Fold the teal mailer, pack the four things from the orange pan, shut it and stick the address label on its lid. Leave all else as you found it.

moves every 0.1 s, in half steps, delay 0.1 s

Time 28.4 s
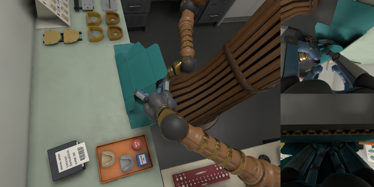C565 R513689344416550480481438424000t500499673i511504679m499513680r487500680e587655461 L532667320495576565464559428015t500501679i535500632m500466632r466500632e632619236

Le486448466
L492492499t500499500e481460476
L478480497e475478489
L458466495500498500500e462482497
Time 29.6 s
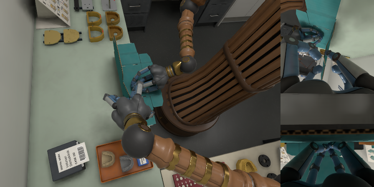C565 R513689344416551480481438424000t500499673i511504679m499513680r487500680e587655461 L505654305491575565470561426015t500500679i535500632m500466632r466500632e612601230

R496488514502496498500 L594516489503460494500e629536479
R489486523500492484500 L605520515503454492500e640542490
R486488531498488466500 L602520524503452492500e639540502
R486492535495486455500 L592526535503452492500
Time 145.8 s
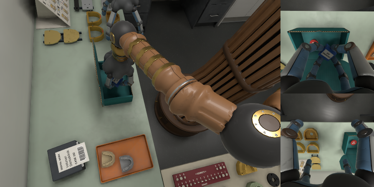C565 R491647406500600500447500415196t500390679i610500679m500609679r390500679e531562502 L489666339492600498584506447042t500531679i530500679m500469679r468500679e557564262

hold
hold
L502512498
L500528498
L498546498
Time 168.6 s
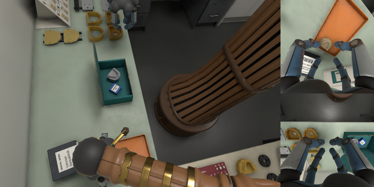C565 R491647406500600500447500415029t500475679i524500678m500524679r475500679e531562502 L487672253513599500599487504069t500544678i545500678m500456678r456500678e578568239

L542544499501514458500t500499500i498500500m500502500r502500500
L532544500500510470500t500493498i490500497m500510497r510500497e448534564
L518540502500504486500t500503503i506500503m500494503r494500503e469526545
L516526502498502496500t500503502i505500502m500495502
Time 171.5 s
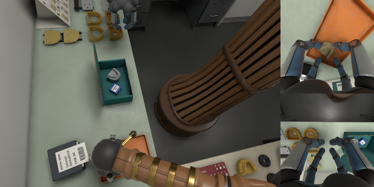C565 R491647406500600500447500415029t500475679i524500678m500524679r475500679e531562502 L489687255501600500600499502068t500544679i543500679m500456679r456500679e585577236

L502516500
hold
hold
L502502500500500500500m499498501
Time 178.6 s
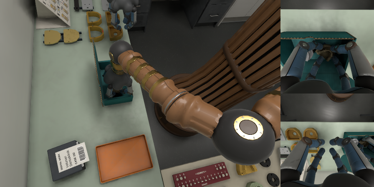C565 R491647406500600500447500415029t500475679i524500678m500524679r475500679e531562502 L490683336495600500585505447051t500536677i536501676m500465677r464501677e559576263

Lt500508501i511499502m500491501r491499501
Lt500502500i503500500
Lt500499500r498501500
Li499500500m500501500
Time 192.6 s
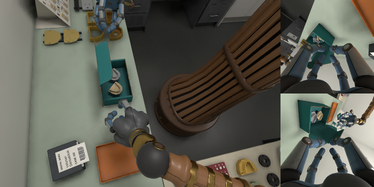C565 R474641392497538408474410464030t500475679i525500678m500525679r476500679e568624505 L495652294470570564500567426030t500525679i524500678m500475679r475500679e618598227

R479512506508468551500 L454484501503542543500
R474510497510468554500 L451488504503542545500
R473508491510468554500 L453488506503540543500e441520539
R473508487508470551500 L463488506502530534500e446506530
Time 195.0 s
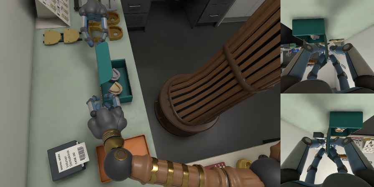C565 R461654378506554416579446471030t500475679i525500678m500525679r476500679e549618490 L477654305472554579438553442030t500525679i524500678m500475679r475500679e602610241

Rt500503500i498500500m500497500r502500500 Lt500497500i498500501m500504500r503500500
Rt500505500i496500500m500495500r505500500 Lt500495500i496500501m500506500r505500500
Rt500505500m500494500 L502498502t500495500i495500500m500506500r505500500
Rt500505500i496500500m500494500r505500500 Lt500495500i494500499m500507499r506500500
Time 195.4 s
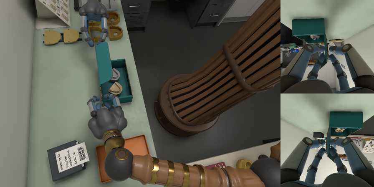C565 R461654378506554416579446471023t500479679i522500679m500522679r479500679e549618490 L477654305471554579438553442022t500521679i522500680m500479680r478500679e602610241

Rt500505500i496500501m500494500r505500500 Lt500495500i494500499m500507499r506500500
Rt500505500i496500500m500494499r505500500 Lt500495500i495500500m500506500r506500500
Rt500506500i495500500m500494500r505500500 Lt500495500i495500500m500505500r506500499
Rt500506500i494500500m500494500r506500500 Lt500495500i495500500m500501500r506500500
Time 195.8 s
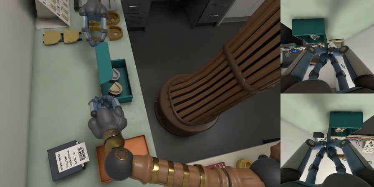C565 R461654378506554416579446471011t500485679i518500679m500515679r484500679e549618490 L477654305471554579438553442010t500515679i516500679m500486680r484500680e602610241

Rt500500499i495500500m500499500r506500500 Lt500498499i498500499m500503498r503500498
Ri494500499r501500499 Lt500489493i484500490m500518489r517500489
Rt500513493i485500491m499482490r515500490 Lt500480486i470500478m500532478r530500478
Rt500523487i472499480m499468479r529501479 Lt500474481i463500470m499539470r537499471
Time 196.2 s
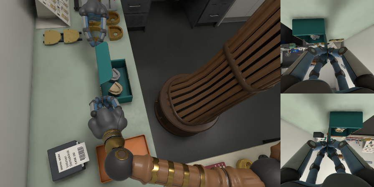C565 R461654378506554416579446471009t500486679i514501680m501514680r487500680e549618489 L477654305472554579438553442004t500512678i513500678m501488678r488501678e602610241

R504498502500502500500t500529481i463499470m499459468r539501469 L504496498500498500500i464501472m499537471
R514498504500514496500 L514496502500486496500
R524498505501528490500m499461469r537500471 L524498505503470490500t500476483r534498473
R532498504499540488500i465498472 L531498510505460489500e567520482
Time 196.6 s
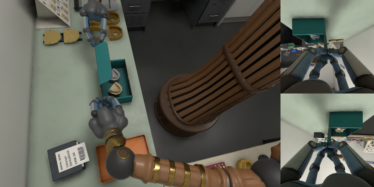C565 R463654378501554416575444465002t500490678i511501678m501511679r489500678e554621493 L478654306467554577444555438002t500511677i512500677m501490678r489501677e608612239

R534500500497546488500r536500471 L533498514507454491500e573516480
R533500496497546492500 L528500517505452495500
R529500491497546494500 L524502519504454497500
R525500489497542496500 L520502520504458497500
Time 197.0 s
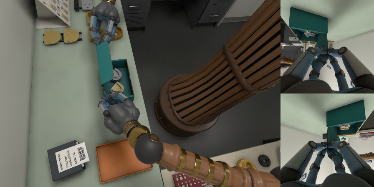C565 R468654378477554419556439444002t500490678i512501678m501511679r490500678e570631498 L484654308446554564472560425002t500511677i512500677m502490678r490500677e624615235

R524500485496538498500 L517502524504460498500
R522500483496538498500 L515502526504462498500
R522500483496538498500e554558452 L513502528506462499500
R520502480496538498500e556560436 L511502527504462498500m497536471r533497474e530586570
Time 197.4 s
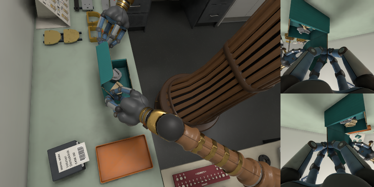C565 R472654376455553428535436431002t500490678i512501678m501511679r490500678e583642491 L486654312430553547496563422002t500511677i512500677m501490678r490500677e634625241

R519502478496540498500t500526482i465498471m497461468r535500472e551554429 L509502529504460500500e519578575
R519500474496544498500e540544432 L506502531504456500500e511570578
R517500472496546498500e532538431 L504502533504454500500e500568585
R517500472496546498500e527534425 L502502534506452501500e489564589
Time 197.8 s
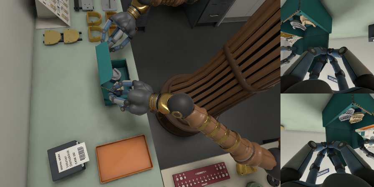C565 R475654373435552445511434425002t500490678i512501678m501511679r490500678e593652477 L488654316418552524520565427002t500511677i512500677m501489678r490500677e637641257

R521506474493544505500e543536423 L506506533505454507500e496556588
R525512479490538515500e564532437 L512512532502460516500e522560599
R528516485491526525500e554516484 L519516524499472526500t501477483i465502472e545546578
R529520493492512531500e530496540 L522522519496486532500e551518526
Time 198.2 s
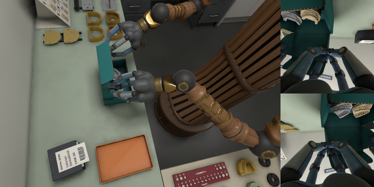C565 R478655369418545464493430429002t500490678i512501678m501512679r490500678e604658468 L489655321410544499535570438002t500511677i512500677m502489678r490500677e642652275

R528526499492502533500i464497471r536500471e521486561 L525526513494496534500e551500496
R526528501492498531500e526488549 L523530509492502531500e547496492
R522528503492496529500e535496526 L521530507492504529500e546502505
R520528502494496530500e537500514 L519530506492504529500t501477484m496537471r533496475e547512526
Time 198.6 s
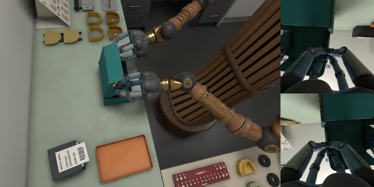C565 R483659370409522466508426433002t500490678i512501678m501512679r490500678e610656478 L494659322402521494520573435002t500510677i512500677m502489678r490500677e653652274

R520528502497494528500e527500509 L517530506493504527500e542514535
R516526500497494524500t500525483i464496471m496460468r537500470e517498508 L515528506493504523500e527510525
R514524500495496522500e505498507 L511526505493504521500e513504512
R510516497498496514500e500498504 L507518507496504514500t501477484i464503471m495537470
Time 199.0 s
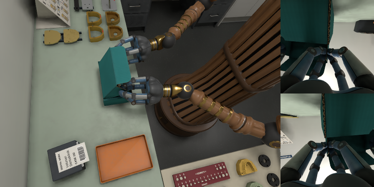C565 R486664371407502463524427436002t500490678i512501678m501511679r490500678e615656480 L497664323400501495505572431002t500510677i512500677m502489678r490500677e660654279

Lt501477484r533495475
Lt501477484
Lt501477484
R502502496t500519488i472497480m496469478r530501478 Lt501477484
Rt500507496i490499494m498489494r511500494e491498505 Lt501477484
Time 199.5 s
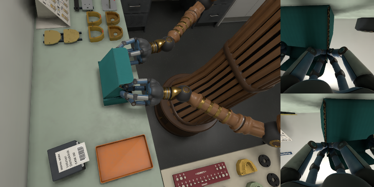C565 R487665371407498463527428436002t500490678i512501678m501511679r490500678e615656480 L497665323400497495501572430002t500511677i512500677m501489678r489500677e660654279

Rt500499500i501500500m500501500r499500500 Lt501477484
R502502498500498500500t500499500r499500500e489496507 Lt502477484
Rt500498499i501499499m500501499r499500499 Lt502477484
Rt500498499i501499499m500501499r498500499 Lt502477484m494537470r532494475
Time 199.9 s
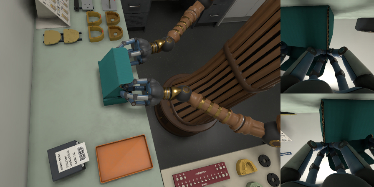C565 R487665370407498462528428436007t500488679i515502679m502514680r487499679e613655481 L497665323400497495501572430002t500511677i512500677m502489678r490500677e660654280

Rt500494500i505499499m499505499r495500500 Lt502477484
Rt500488500i512499499m499510499r487501500 Lt502477484
Rt500481500i521498500m499515500r480501500 Lt502477484
Rt500476499i529497501m499517501r475501500 Lt502477484m494538469
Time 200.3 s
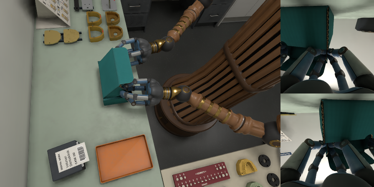C565 R487665371408498462528428437024t500478678i518503676m501521678r479499678e613655482 L497665323400497496501572430002t500511677i512500677m502489678r489500677e660654279

Rt500478499i535495501m499518501r481500501 Lt502477484i464504471
Rt500485500i541494501m500518500r485500501 Lt502477484
Rt500489501i545493500m500519500r486500501 Lt502477484r532493475
Rt500488502i550493500m500519500r484500501 Lt502477484
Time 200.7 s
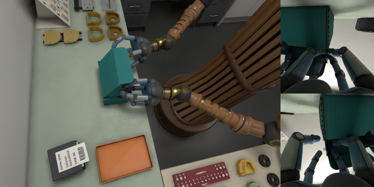C565 R487664371408499461527426438071t500452678i538508673m500542679r455500678e613655482 L497665323400497496501572430002t500511677i512500677m502489678r489500677e660654280

Rt500486501i551490499m500522500r483500500 Lt502477484
Ri547487499m500519499 Lt502477484
Ri544484499m499515499 Lt502477484m493538469
Ri542482499m499510499 Lt502478484
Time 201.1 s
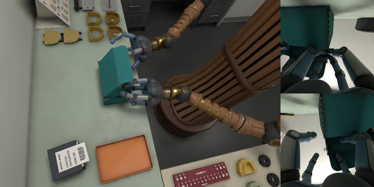C565 R487663372408500461526425439108t500437679i558512674m501565678r437500679e613654483 L497665323400497495501572430002t500511677i512500677m501489678r489500677e660654280

Ri542480498 Lt502478485
R503522492i541479497m499503500e493502493 Lt502478485
R503524494i540478496m498501500e486500498 Lt502478484r532492475
R501524494i540477496m498499501e484498502 Lt502478484
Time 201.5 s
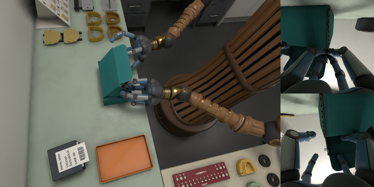C565 R487662372408500461525424440114t500437679i564511678m501570678r436500679e611654484 L497665323400497495501572430002t500511677i512500677m501489678r489500677e660654280

R500524496i539476495m498498501e482498502 Lt502478484
Ri538475494m497498501e482498502 Lt502478484
R502526498511502509500i536475494m497498501e481494508 Lt502478484i464504470
R515528506511494511500i536474493m497498500e469478537 Lt502478484m493538468
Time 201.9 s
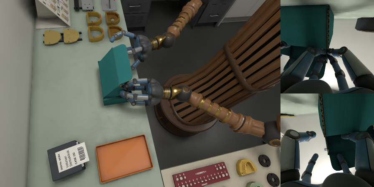C565 R487662372408501460525424441111t500437679i567508679m501567679r436500679e607652487 L497665323400497495501572430002t500511677i512500677m501489678r489500677e660654280

R531526514513484512500i535474493m497498500e460456568 Lt503478485r532492476
R541522527515476506500i533473493m498498500e465440591 Lt503478485
R548514540518472498500i531472493m500498500e469426605 L498506502t503478485m492538468
R533502544519482490500i525472493m502499500e452418595 Lt503478484
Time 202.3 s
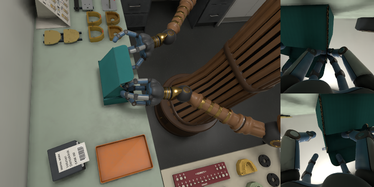C565 R494663374414502449531423444108t500437679i577503678m498565679r436500679e601640505 L498665323400497496501572430002t500511677i512500677m501489678r490500677e660654279

R514488536522494484500i517475495 Lt503478484r531491476
R507474527518498480500i478510504 Lt503478485
R507472525517502476500i469520506 Lt503478485
R507470527518504470500i473519504 Lt503478485m492539468
